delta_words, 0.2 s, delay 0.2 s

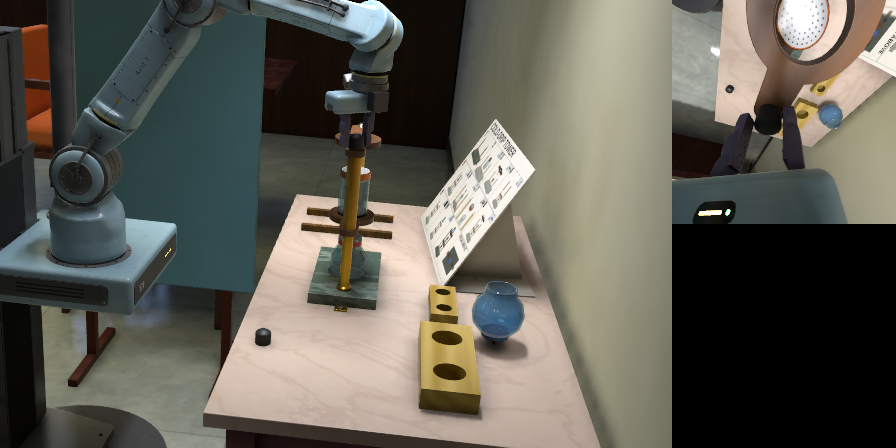R 79 385 1501, -1 100 1, 85 0 53, 36. Camera 702, 3 35 94, 100 -7 0

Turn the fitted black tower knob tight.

R left 11 away 7 ccw 50
